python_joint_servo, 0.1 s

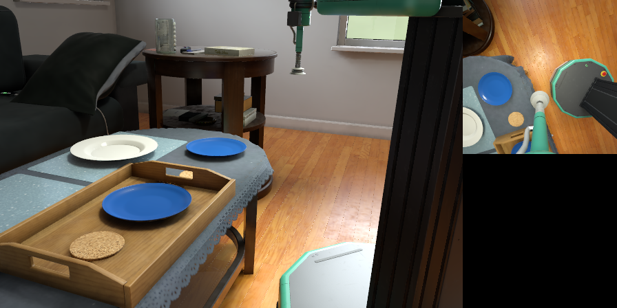R joints -10 15 39 104 -4 21 -106, 399 55 738, 2 -2 -100, -87 -50 0, 40. Torso joints 636. Camera -578 700 891, 86 -39 -32, -41 -91 2
arm.servo_j([-0.180, 0.270, 0.674, 1.823, -0.075, 0.362, -1.843])
arm.gripper.move(0.040)
torso.move(0.636)

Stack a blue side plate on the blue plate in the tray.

arm.servo_j([-0.180, 0.272, 0.673, 1.821, -0.077, 0.364, -1.840])
